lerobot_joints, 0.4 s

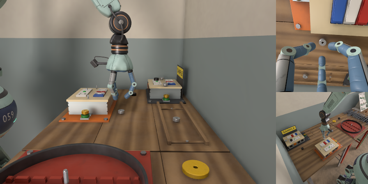R joints -4 30 108 -2 36 -52, 458 29 75, -2 -2 -100, 53 85 -2, 34, tips 0 -25 146, 22 12 146, -22 13 146. Torso joints 288. Base. Camera 464 -718 271, 8 97 -24, 100 -8 0
{"j1.pos": -4.0, "j2.pos": 30.4, "j3.pos": 107.9, "j4.pos": -2.4, "j5.pos": 35.8, "j6.pos": -51.9, "grip.pos": 24, "thumb_x.pos": 0.0, "thumb_y.pos": -25.1, "thumb_z.pos": 146.4, "index_x.pos": 21.5, "index_y.pos": 12.3, "index_z.pos": 146.2, "middle_x.pos": -21.7, "middle_y.pos": 12.6, "middle_z.pos": 146.3, "t1.pos": 288.0, "forward.pos": 0.0, "left.pos": 0.0, "turn_left.pos": 0.0}

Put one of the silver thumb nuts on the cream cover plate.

{"j1.pos": -3.2, "j2.pos": 34.4, "j3.pos": 107.7, "j4.pos": -1.1, "j5.pos": 31.3, "j6.pos": -48.6, "grip.pos": 24, "thumb_x.pos": 0.0, "thumb_y.pos": -25.8, "thumb_z.pos": 146.3, "index_x.pos": 21.7, "index_y.pos": 12.3, "index_z.pos": 146.1, "middle_x.pos": -22.0, "middle_y.pos": 12.9, "middle_z.pos": 146.4, "t1.pos": 288.0, "forward.pos": 0.0, "left.pos": 0.1, "turn_left.pos": 0.0}
